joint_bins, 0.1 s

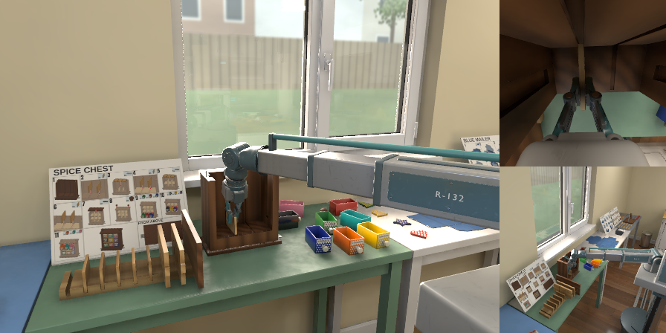R joints -29 89 143 143 -8 -75 29, 765 366 900, 28 1 -96, 2 -100 0, 7. Torso joints 640. Base. Camera -250 652 1318, 92 -31 -23, -32 -95 0

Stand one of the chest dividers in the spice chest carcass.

128 128 128 128 128 128 128 0 128 128 128 128
